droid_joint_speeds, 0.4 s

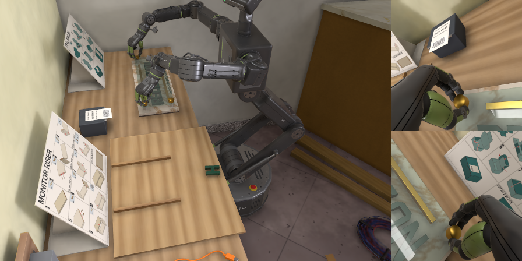R joints 94 76 -97 91 98 -51 -11, 513 -411 62, 0 0 -100, 91 40 0, 17, tips 11 31 124, 24 62 125, 6 64 125, -10 41 57, -21 41 52. L joints 109 18 -114 103 68 -80 112, 513 61 63, 0 0 -100, -91 -41 0, 17, tips 19 -29 124, 23 -63 125, 5 -60 125, -10 -40 60, -21 -39 54. Torso joints 328. Base. Camera 559 1370 984, -17 -74 -65, -98 21 1

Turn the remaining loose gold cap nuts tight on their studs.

[0.03, 0.03, -0.04, 0.20, -0.50, 0.01, 0.83, 0.98, 0.004, 0.005, -0.003, -0.001, -0.003, -0.001, 0.000, -0.002, -0.001, 0.000, 0.002, -0.003, 0.000, 0.000, 0.000, 0.03, 0.15, -0.04, 0.12, -0.12, 0.30, -0.39, 0.98, -0.007, -0.001, 0.000, 0.000, 0.000, 0.000, 0.000, 0.000, 0.000, 0.000, -0.003, -0.004, -0.001, -0.002, -0.003, -0.001, 0.000, 0.000, 0.000]
